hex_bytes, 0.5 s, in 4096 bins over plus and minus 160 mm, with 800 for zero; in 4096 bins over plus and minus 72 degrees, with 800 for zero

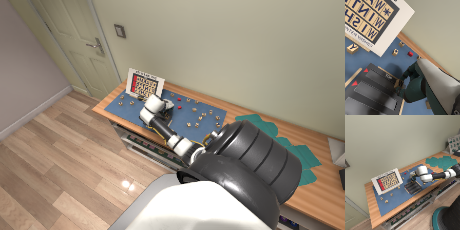R -45 666 528, 1 100 0, 46 0 89, 8, tips 15 32 124, 16 64 125, 7 45 63, -10 43 55, -22 42 51. Base. Head -47 52. Camera 726, 0 79 61, 100 0 0

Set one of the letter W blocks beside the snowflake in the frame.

8047FD802800800800FFF800800800800800800800800800800800800800800800800800800800800
